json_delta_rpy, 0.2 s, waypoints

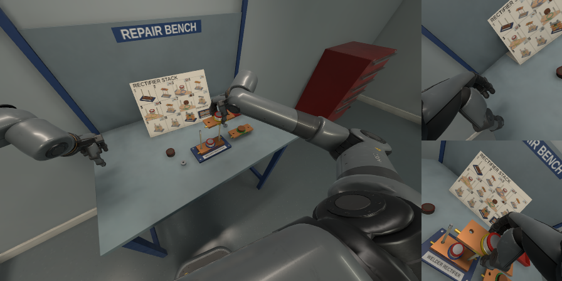R 603 -239 192, 1 0 -100, 98 21 1, 50, tips 17 14 124, 27 80 125, 6 80 125, -13 42 57. L 560 247 171, 1 0 -100, -99 -13 0, 53, tips 17 -11 123, 27 -81 125, 6 -81 124, -13 -40 66. Base. Head -20 47. Camera 127 -27 593, 64 -23 -73, -34 -94 0

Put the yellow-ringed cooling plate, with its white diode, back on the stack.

{"right": {"position": {"x": -5.0, "y": 21.8, "z": 2.8}, "rotation": {"roll": 0.1, "pitch": 0.0, "yaw": 0.1}, "grip": 0.37, "thumb": {"thumb_x": 3.5, "thumb_y": 33.1, "thumb_z": -7.5}, "index": {"index_x": -1.0, "index_y": -16.5, "index_z": -2.5}, "middle": {"middle_x": 0.0, "middle_y": -15.4, "middle_z": -4.1}, "ring": {"ring_x": 0.2, "ring_y": -0.8, "ring_z": 0.4}}, "left": {"position": {"x": -0.9, "y": -0.4, "z": 1.1}, "rotation": {"roll": -0.1, "pitch": -0.4, "yaw": 0.1}, "thumb": {"thumb_x": 0.1, "thumb_y": 0.5, "thumb_z": 0.0}, "index": {"index_x": 0.4, "index_y": -0.5, "index_z": 0.0}, "middle": {"middle_x": 0.0, "middle_y": -0.6, "middle_z": 0.0}, "ring": {"ring_x": -0.1, "ring_y": 0.0, "ring_z": -0.4}}, "base": {"forward": 0.0, "left": 0.0, "turn_left": -0.1}, "head": {"pan": 0.4, "tilt": 0.0}}
